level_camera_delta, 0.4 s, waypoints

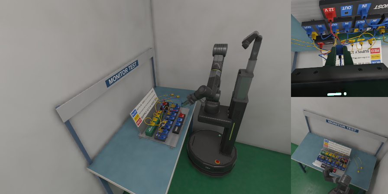R 244 732 989, -62 71 33, -46 0 -89, 17. Base. Camera 920, -7 52 85, 99 13 0

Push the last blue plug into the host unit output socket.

R473588477504500508483 B500500500
